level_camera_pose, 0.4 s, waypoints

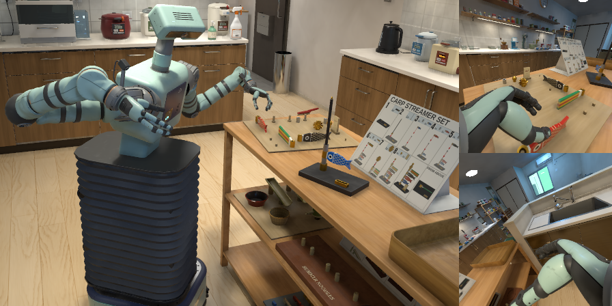R -150 389 1129, 85 39 35, 28 21 -94, 81, tips 13 -10 103, 18 89 104, 3 90 105. L 170 637 2054, 0 67 -74, -100 0 0, 31, tips 13 -17 104, 20 -61 105, 5 -62 105. Base. Camera 732, 1 39 92, 100 -3 0
R462597532585539535528521406081t500500500i500500500m500500500 L542659763500567426400500500031t500500500i500500500m500500500 B500500500

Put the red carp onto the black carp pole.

L536664783511566425401500485031
